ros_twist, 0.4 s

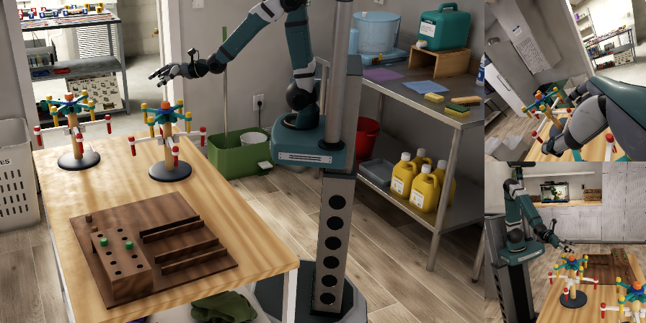R 595 22 363, 73 56 -39, 61 -79 0, 54, tips 15 -1 124, 15 94 125, 6 43 74. Base. Camera -40 1785 978, 15 -88 -46, -98 -17 0

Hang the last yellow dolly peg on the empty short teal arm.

twist: {linear: {x: -0.002, y: -0.002, z: 0.003}, angular: {x: 0.00, y: 0.00, z: 0.00}}
gripper: {position: 0.054}
thumb: {thumb_x: 0.000, thumb_y: 0.000, thumb_z: 0.000}
index: {index_x: 0.000, index_y: 0.000, index_z: 0.000}
middle: {middle_x: 0.000, middle_y: 0.000, middle_z: 0.000}
cmd_vel: {linear: {x: 0.000, y: 0.000}, angular: {z: 0.000}}
